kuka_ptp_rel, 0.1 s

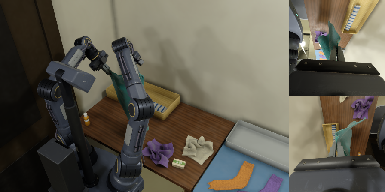R joints -43 18 18 59 -39 104 -44, 396 -29 509, 43 0 -90, -90 0 -43, 4. L joints 72 -24 62 82 -152 -90 87, 387 154 449, 32 -39 -86, 95 14 29, 3. Torso joints 494. Base. Camera -607 -828 1376, 62 47 -63, 57 -82 -5

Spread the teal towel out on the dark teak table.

R: PTP_REL {A1 -0.24, A2 0.82, A3 0.14, A4 -0.89, A5 0.86, A6 1.24, A7 0.50}
R: GRIP(1.8)
L: PTP_REL {A1 1.83, A2 -1.61, A3 -0.66, A4 -1.42, A5 -0.26, A6 -2.23, A7 -1.96}
L: GRIP(0.0)
